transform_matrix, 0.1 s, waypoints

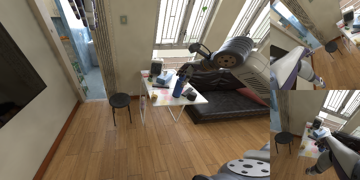R 459 -384 1107, 22 23 -95, 88 -46 9, 86, tips 15 -3 124, 21 97 125, 4 97 125, -12 98 122, -28 98 105. L 486 -7 1348, 0 0 -100, -100 0 0, 96, tips 15 12 123, 21 -106 124, 4 -106 125, -13 -107 122, -28 -104 102. Camera 133 -27 1355, 76 -24 -61, -30 -95 0
right matrix: 0.414 0.883 0.220 0.459 0.858 -0.459 0.230 -0.384 0.304 0.093 -0.948 1.107; gripper: 0.086; thumb: 0.015 -0.003 0.124; index: 0.021 0.097 0.125; middle: 0.004 0.097 0.125; ring: -0.012 0.098 0.122; little: -0.028 0.098 0.105
left matrix: 0.000 -1.000 0.000 0.486 -1.000 0.000 0.000 -0.007 0.000 0.000 -1.000 1.348; gripper: 0.096; thumb: 0.015 0.012 0.123; index: 0.021 -0.106 0.124; middle: 0.004 -0.106 0.125; ring: -0.013 -0.107 0.122; little: -0.028 -0.104 0.102

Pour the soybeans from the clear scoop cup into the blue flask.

right matrix: 0.500 0.816 0.290 0.504 0.779 -0.570 0.260 -0.391 0.378 0.096 -0.921 1.045; gripper: 0.085; thumb: 0.015 -0.004 0.124; little: -0.028 0.099 0.106
left matrix: -0.003 -1.000 0.000 0.485 -1.000 0.003 0.000 -0.006 0.000 0.000 -1.000 1.349
